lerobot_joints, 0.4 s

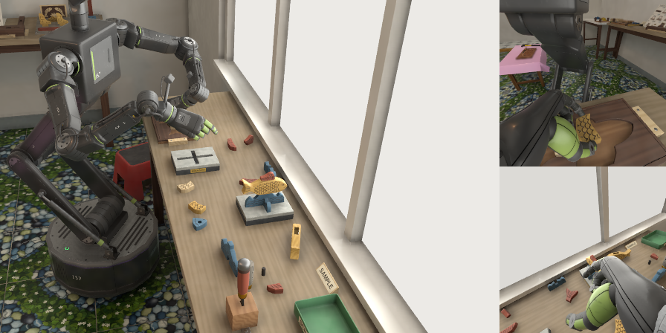R joints 45 44 -18 95 65 -69 51, 599 -249 279, 18 70 -69, 97 -25 0, 49, tips 15 3 124, 15 90 125, 6 44 74, -10 40 66, -21 39 60. L joints 69 37 -95 96 113 -104 -75, 276 209 64, -33 50 -80, 85 53 -2, 31, tips 15 -13 124, 15 -75 125, 7 -45 63, -10 -42 56, -22 -42 51. Torso joints 376. Base. Camera 1111 -1694 1105, -20 82 -54, 96 26 4
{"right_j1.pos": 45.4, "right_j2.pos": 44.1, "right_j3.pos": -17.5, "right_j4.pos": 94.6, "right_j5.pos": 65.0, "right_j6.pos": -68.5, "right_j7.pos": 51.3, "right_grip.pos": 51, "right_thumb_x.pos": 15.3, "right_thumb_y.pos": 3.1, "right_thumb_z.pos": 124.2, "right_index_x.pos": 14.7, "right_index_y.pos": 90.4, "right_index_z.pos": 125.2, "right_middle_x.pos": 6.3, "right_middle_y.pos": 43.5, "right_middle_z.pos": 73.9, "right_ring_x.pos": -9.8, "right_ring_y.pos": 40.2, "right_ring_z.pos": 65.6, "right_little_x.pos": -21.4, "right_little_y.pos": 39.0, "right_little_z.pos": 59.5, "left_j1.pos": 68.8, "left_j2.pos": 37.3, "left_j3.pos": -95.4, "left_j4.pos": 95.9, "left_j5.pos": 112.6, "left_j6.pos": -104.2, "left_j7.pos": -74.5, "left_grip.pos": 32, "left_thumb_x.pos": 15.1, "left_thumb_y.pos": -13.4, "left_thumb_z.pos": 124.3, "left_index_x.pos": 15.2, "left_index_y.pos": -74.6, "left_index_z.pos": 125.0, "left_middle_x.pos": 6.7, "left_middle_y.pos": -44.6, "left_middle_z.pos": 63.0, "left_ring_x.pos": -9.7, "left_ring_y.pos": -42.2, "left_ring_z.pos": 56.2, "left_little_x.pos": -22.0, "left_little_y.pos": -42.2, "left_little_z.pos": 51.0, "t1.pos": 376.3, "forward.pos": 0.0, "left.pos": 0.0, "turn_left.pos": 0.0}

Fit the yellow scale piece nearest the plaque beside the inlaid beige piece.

{"right_j1.pos": 45.4, "right_j2.pos": 44.0, "right_j3.pos": -17.5, "right_j4.pos": 94.6, "right_j5.pos": 65.0, "right_j6.pos": -68.5, "right_j7.pos": 51.3, "right_grip.pos": 50, "right_thumb_x.pos": 15.3, "right_thumb_y.pos": 3.2, "right_thumb_z.pos": 124.2, "right_index_x.pos": 15.5, "right_index_y.pos": 90.2, "right_index_z.pos": 125.3, "right_middle_x.pos": 6.3, "right_middle_y.pos": 42.8, "right_middle_z.pos": 73.8, "right_ring_x.pos": -9.8, "right_ring_y.pos": 39.4, "right_ring_z.pos": 65.5, "right_little_x.pos": -21.6, "right_little_y.pos": 39.1, "right_little_z.pos": 59.5, "left_j1.pos": 68.5, "left_j2.pos": 37.2, "left_j3.pos": -95.5, "left_j4.pos": 96.3, "left_j5.pos": 112.1, "left_j6.pos": -104.2, "left_j7.pos": -74.6, "left_grip.pos": 17, "left_thumb_x.pos": 16.1, "left_thumb_y.pos": -29.5, "left_thumb_z.pos": 122.4, "left_index_x.pos": 17.3, "left_index_y.pos": -59.4, "left_index_z.pos": 122.3, "left_middle_x.pos": 6.7, "left_middle_y.pos": -44.6, "left_middle_z.pos": 62.9, "left_ring_x.pos": -9.8, "left_ring_y.pos": -42.4, "left_ring_z.pos": 56.2, "left_little_x.pos": -21.5, "left_little_y.pos": -41.3, "left_little_z.pos": 51.5, "t1.pos": 376.4, "forward.pos": -0.1, "left.pos": 0.1, "turn_left.pos": 0.0}
